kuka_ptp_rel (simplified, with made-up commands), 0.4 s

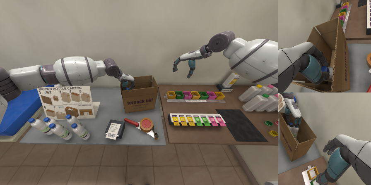R joints 79 63 -59 105 84 -66 -2, 692 -301 1163, 1 -1 -100, 77 63 0, 85, tips 21 5 153, 34 110 155, 9 111 155. L joints 94 45 -96 104 74 -51 16, 672 87 1007, -8 8 -99, -67 73 11, 18, tips 21 -38 153, 34 -74 154, 9 -78 154. Torso joints 551. Base. Head 0 46. Camera 134 0 1532, 70 0 -72, 0 -100 0

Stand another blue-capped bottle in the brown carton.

R: PTP_REL {A1 0.09, A2 -0.02, A3 0.03, A4 0.00, A5 0.00, A6 -0.05, A7 0.02}
R: GRIP(85.4)
L: PTP_REL {A1 -1.41, A2 -0.36, A3 -1.11, A4 -0.86, A5 -1.63, A6 1.89, A7 0.21}
L: GRIP(4.2)
L: SET_thumb({thumb_x -2.9, thumb_y 23.5, thumb_z 8.6})
L: SET_index({index_x 2.4, index_y -13.6, index_z 5.3})
L: SET_middle({middle_x 0.0, middle_y -11.2, middle_z 5.0})
